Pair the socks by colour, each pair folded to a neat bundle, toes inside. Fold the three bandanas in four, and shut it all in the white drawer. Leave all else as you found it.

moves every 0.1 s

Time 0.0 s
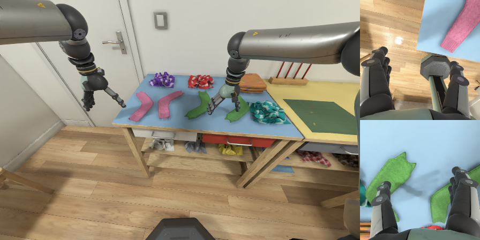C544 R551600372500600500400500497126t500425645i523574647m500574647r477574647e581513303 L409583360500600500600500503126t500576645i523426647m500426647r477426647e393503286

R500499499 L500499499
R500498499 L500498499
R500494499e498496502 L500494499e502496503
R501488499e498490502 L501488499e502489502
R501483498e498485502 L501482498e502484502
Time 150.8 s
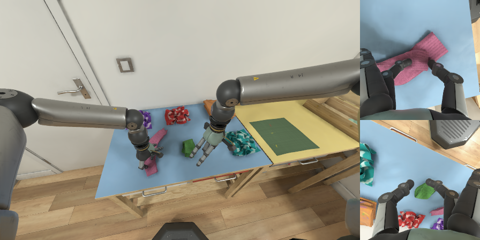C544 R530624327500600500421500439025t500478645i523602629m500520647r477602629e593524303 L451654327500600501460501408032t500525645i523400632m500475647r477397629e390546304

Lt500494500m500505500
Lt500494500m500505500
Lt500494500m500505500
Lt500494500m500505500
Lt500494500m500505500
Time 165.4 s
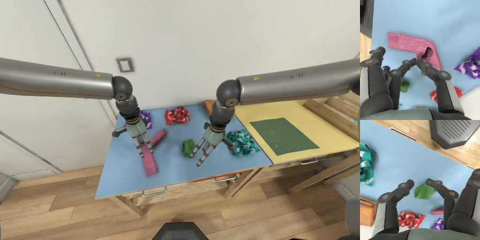C544 R530624327500600500421500439025t500478645i523602629m500520647r477602629e593524303 L443626340500600500448500585000t500501643i523422645m500488650r477423645e391521297

L486508487500508500500
L491509487500508500500
L497509488500507501500
L503509487500505500500
L508510486500504500500
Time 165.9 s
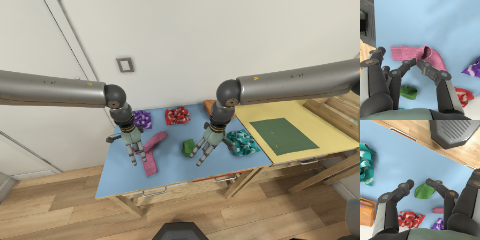C544 R530624327500600500421500439025t500478645i523602629m500520647r477602629e593523303 L439631333500600500460500592000t500501643i523422645m500488650r477423645e386525295

L510511485500504500500
L512511485500504500500
L513511486501503500500
L513513487502503501500
L512514488504503502500
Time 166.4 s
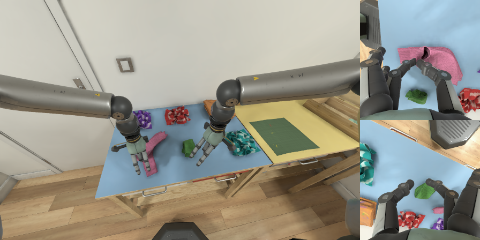C544 R530624327500600500421500439025t500478645i523602629m500520647r477602629e593523303 L446638326499600501466499594000t500501643i523422645m500488650r477423645e389528298

L511514489506502502500
L511515489508502503500
L511515491509501504500
L510515492508501504500
L508513493506501503500e521506512
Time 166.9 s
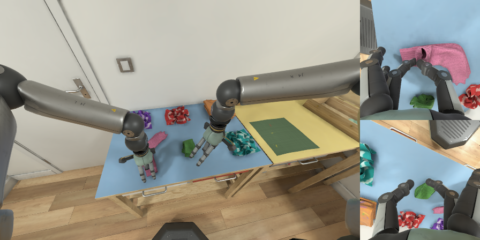C544 R530624327500600500421500439025t500478645i523602629m500520647r477602629e593523303 L452647322493599515470483594000t500501643i523422645m500487650r477423645e398532305

L506510495505501502500
hold
hold
hold
hold
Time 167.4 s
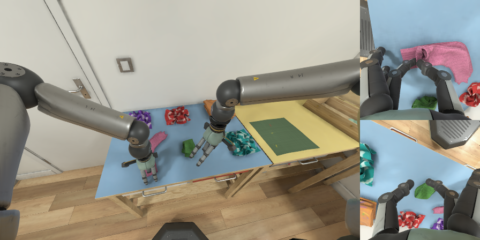C544 R530624327500600500421500439025t500478645i523602629m500520647r477602629e593524303 L453650321492598520471479593000t500501643i523422645m500488650r477423645e402533307

L502503497494498497500e489511498
L503505496489497494500e479521495
L501503497492498495500e483515495
L500501498
hold
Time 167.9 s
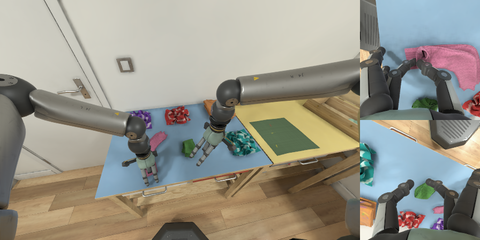C544 R530624327500600500421500439025t500478645i523602629m500520647r477602629e594523302 L454651319497600509467491594000t500501643i523422645m500488650r477423645e396538305

hold
hold
hold
Lt500477484i500498499m500547465r500497499
Lt500493494i500489494m500528482r500488493
Lt500514501i500483490m500502495r500483490
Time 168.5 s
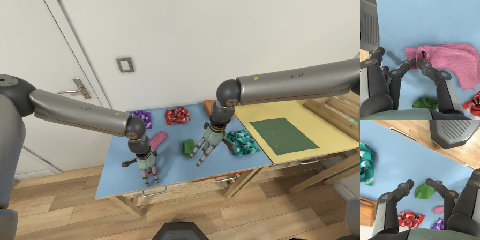C544 R530624327500600500421500439025t500478645i523602629m500520647r477602629e593523303 L454651319497600509467491594000t500502643i523419643m500488649r477419644e396538306

Lt500521502i500481488m500491497r500479486
Lt500523503i500485489m500489498r500485489
Lt500515501i500491493m500490500
Lt500506500i500495496m500496500r500497497
Lt500501500
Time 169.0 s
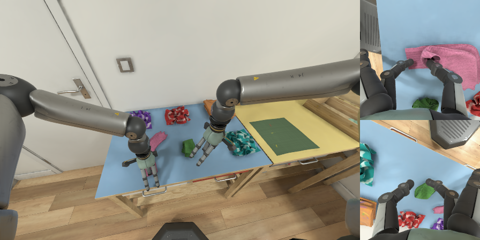C544 R530624327500600500421500439025t500478645i523602629m500520647r477602629e593523303 L454651319497600509467491594027t500524645i523397629m500479646r477398629e395538306

Lt500499500
L500499499
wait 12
L502499494
L505499488
L508499481499500501500
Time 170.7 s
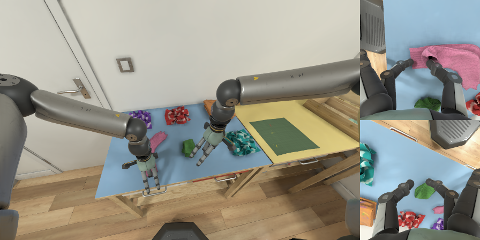C544 R530624327500600500421500439025t500478645i523602629m500520647r477602629e593523303 L455651316497600509467491594026t500523645i523397629m500479646r477398629e396539306

L509499476
L510498475499500500500
L509495478498499499500
L505486486497497499500
L502478494496495498500
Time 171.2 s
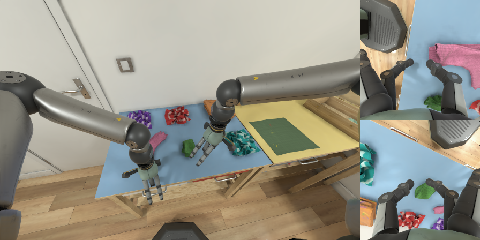C544 R530624327500600500421500439025t500478645i523602629m500520647r477602629e593523303 L460647306498600505464495593026t500523645i523397629m500479646r477398629e400538308

L500474498495493498500
L498474500496492499500e490483491
L495478502498488499500e490485490
L492482504499485500500
L486484507500484500500
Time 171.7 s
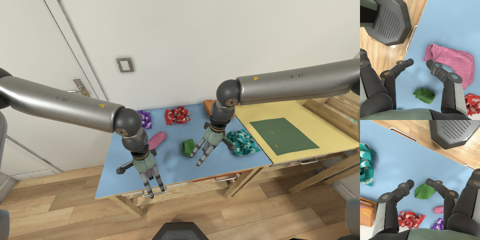C544 R530624327500600500421500439025t500478645i523602629m500520647r477602629e593524303 L457635307500600500445500583026t500523645i523397629m500479646r477398629e393530302

L481484510500483500500
L477485512500483500500
L476486514500484500500
L474487516500484500500
L473488518500484501500
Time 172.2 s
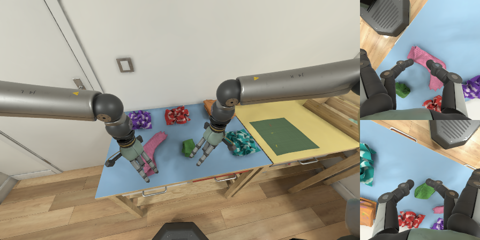C544 R530624327500600500421500439025t500478645i523602629m500520647r477602629e593523303 L444627316500600500421501562026t500523645i523397629m500479646r477398629e381528293

L474489519500483501500
L476491520501483500500e489498489
L480493519501484500500
L483494519500483501500
L488496519500483501500
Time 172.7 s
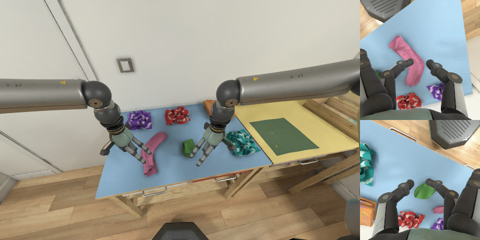C544 R530624327500600500421500439025t500478645i523602629m500520647r477602629e594524303 L432624327500600500406500533026t500523645i523397629m500479646r477398629e376528287

L493498518500483500500
L496499517500483500500
L497499517501482500500
L498499517501481501500
L498499517500482501500
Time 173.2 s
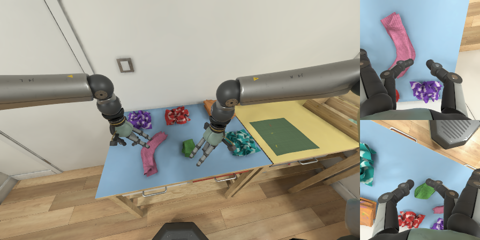C544 R530624327500600500421500439025t500478645i523602629m500520647r477602629e594524303 L430624337499600500400499499026t500523645i523397629m500479646r477398629e378529290

L498499518500481500500e509500508
L498499517501482500500e510494506
L498499517501482500500e512492507
L498499516500482500500e511497508
L498499513500485500500e508501507
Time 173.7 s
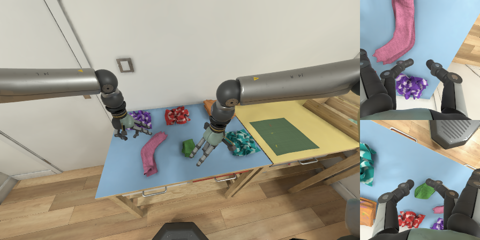C544 R530624327500600500421500439025t500478645i523602629m500520647r477602629e593524303 L428624347500600499406500465026t500523645i523397629m500479646r477398629e383527294

L499499509500490500500
L499499504
hold
L500499499501500500500
hold
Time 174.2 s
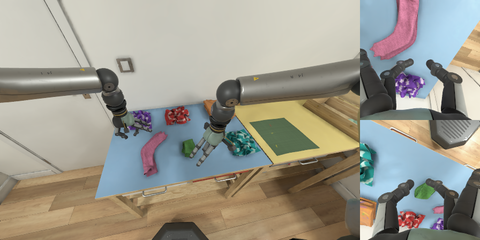C544 R530624327500600500421500439025t500478645i523602629m500520647r477602629e593524303 L428624349500600500409500459026t500523645i523397629m500479646r477398629e384528295

L502500500500499500500t500503500m500498500
L509501505500497500500t500504500m500496500
L518502511500494500500t500504500
L528506518500491500500
L534510523500488500500
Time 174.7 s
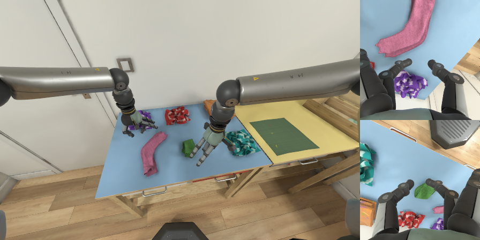C544 R530624327500600500421500439025t500478645i523602629m500520647r477602629e594524303 L437626356500600499414500449034t500527645i523397629m500475646r477398629e391529300

L536515525501486500500
L533518523501487500500
L531520522501487500500
L529522521501487500500e539517517
L526524519501487500500
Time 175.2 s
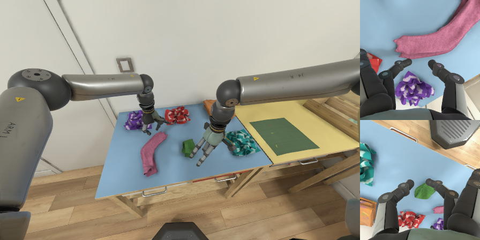C544 R530624327500600500421500439025t500478645i523602629m500520647r477602629e593523302 L454637368500600500430499429035t500527645i523397629m500475646r477398629e411538311

L523526517501488500500
L517525514501490500500
L510519509501493500500
L505510503
L500502500
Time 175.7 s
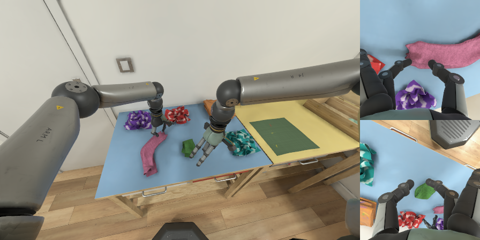C544 R530624327500600500421500439025t500478645i523602629m500520647r477602629e593523302 L461647374499600500440500420035t500527645i523397629m500475646r477398629e424547315

hold
hold
hold
hold
L500503498
L500510498500500499500
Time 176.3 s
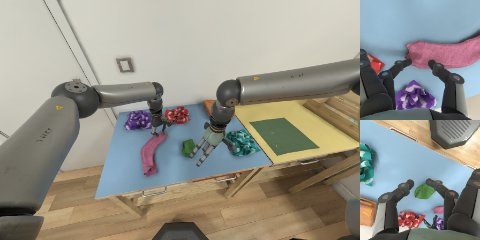C544 R530624327500600500421500439025t500478645i523602629m500520647r477602629e593523302 L461648374499600501440500420035t500527645i523397629m500475646r477398629e423548315

L500516498499500499500
L499517499
L500514498500501500500
L500507499
L500503498
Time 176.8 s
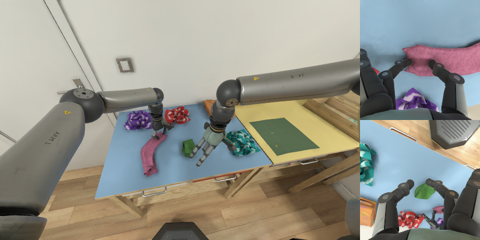C544 R530624327500600500421500439025t500478645i523602629m500520647r477602629e593523303 L461655374500600500440500420034t500527645i523397629m500475646r477398629e425553316

Lm500499501
hold
hold
hold
Lt500500501
L500502498m500499501
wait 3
Lt500496500m500503500
Lt500495500m500505500
Lt500495500m500505500
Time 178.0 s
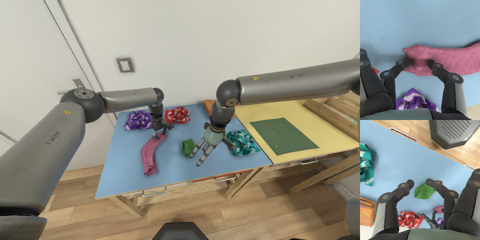C544 R530624327500600500421500439025t500478645i523602629m500520647r477602629e593524303 L461655374500600500440500420029t500525645i523397629m500478647r477398629e425553316

L500502499t500495500m500505500
Lt500495500m500505500
Lt500495500m500505500
Lt500495500m500505500
Lt500495500m500505500
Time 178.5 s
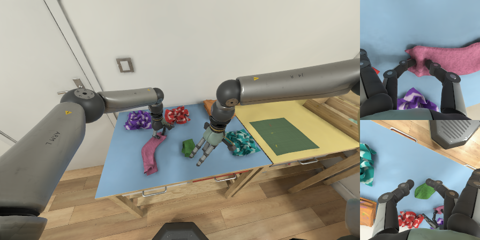C544 R530624327500600500421500439025t500478645i523602629m500520647r477602629e593524303 L461655374500600500440500420017t500519645i523397629m500485647r477398629e425553316

Lt500495500m500505500
Lt500495500m500505500
Lt500495500m500505500
Lt500495500m500505500
Lt500495500m500505500
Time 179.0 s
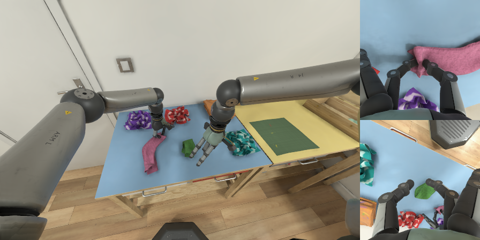C544 R530624327500600500421500439025t500478645i523602629m500520647r477602629e593524303 L461655374500600500440500420005t500514645i523397629m500490647r477398629e425553316

Lt500495500m500505500
Lt500499500m500506500
Lt500498499m500503499
Lt500486494i500503503m500520490r500503503
Lt500475487i500506505m500535477r500505504
Lt500468480i500506505m500544465r500506505
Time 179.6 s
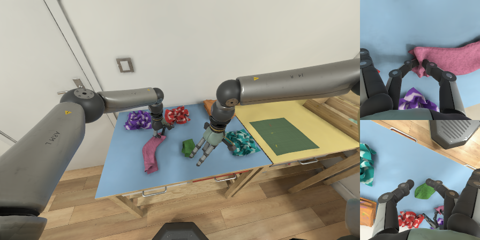C544 R530624327500600500421500439025t500478645i523602629m500520647r477602629e593524303 L461655374500600500440500420001t500512645i523401632m500493647r477401632e425553316

Li500506505r500506505
Li500506505r500506505
Lt500469481i500506505r500507505
Li500507505r500507504
Li500504503r500507504
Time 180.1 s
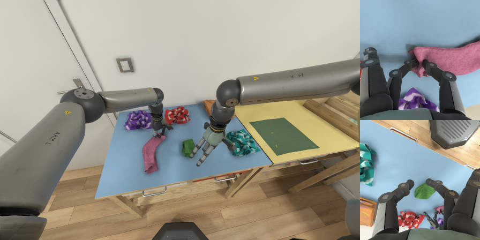C544 R530624327500600500421500439025t500478645i523602629m500520647r477602629e593524303 L461655374500600500440500420000t500512645i523410639m500494646r477411639e425553316

Lr500507504
Li500501501r500507504
Lr500507504
Lr500506503
hold
Lr500503501
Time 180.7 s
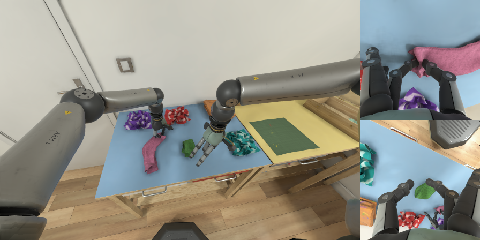C544 R530624327500600500421500439025t500478645i523602629m500520647r477602629e593524303 L461655374500600500440500420000t500512645i523411640m500494646r477422645e425553316

hold
L499503498
hold
L500502498
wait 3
L499497498
L498494496
L496489494
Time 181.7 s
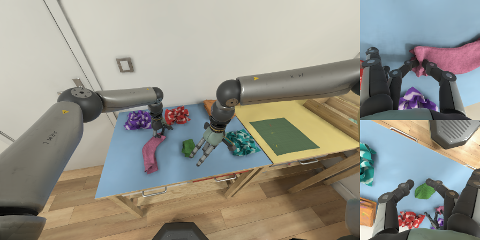C544 R530624327500600500421500439025t500478645i523602629m500520647r477602629e593523302 L461654373500600500440500420000t500512645i523411640m500494646r477423645e424552316

L495484493
L495483492501500499500
L494485491502499498500
L493487490504498497500
L492487488506497496500
